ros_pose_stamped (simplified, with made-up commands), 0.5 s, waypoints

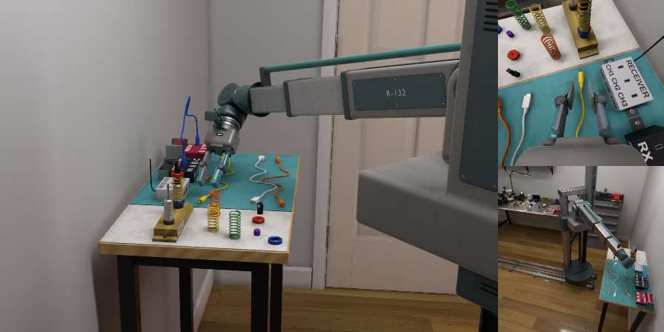R 694 143 45, -38 62 -68, 85 53 0, 24. Base. Camera -562 971 550, 76 -57 -30, -60 -80 1
pose: {position: {x: 0.6935, y: 0.1428, z: 0.0452}, orientation: {x: -0.446, y: -0.801, z: -0.196, w: 0.348}}
gripper: {position: 0.0238}
base: {forward: 0.0000, left: 0.0000, turn_left: 0.000}

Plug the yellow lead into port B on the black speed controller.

pose: {position: {x: 0.6819, y: 0.1640, z: 0.0212}, orientation: {x: -0.444, y: -0.804, z: -0.192, w: 0.347}}
base: {forward: -0.0003, left: -0.0004, turn_left: 0.000}
